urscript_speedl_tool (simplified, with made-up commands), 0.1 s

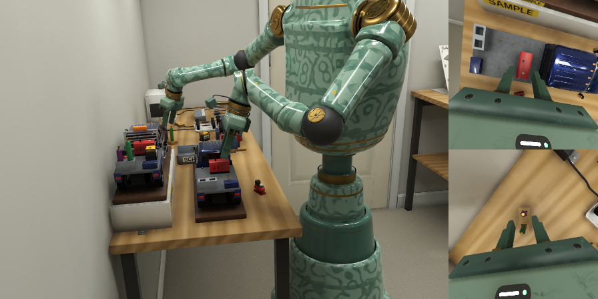R -267 456 1710, -29 94 18, 51 0 86, 36. L -22 400 1134, -35 94 -3, -8 0 100, 37. Base. Camera 1348, -2 33 94, 100 6 0

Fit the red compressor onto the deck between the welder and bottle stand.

right: speedl(in_tool([0.004, -0.005, 0.012, 0.00, 0.00, 0.00]), a=5)
right: rq_move(172)
left: speedl(in_tool([-0.136, -0.009, -0.039, -0.29, -0.10, 0.85]), a=5)
left: rq_move(169)
set_base([0.000, 0.000, 0.00])
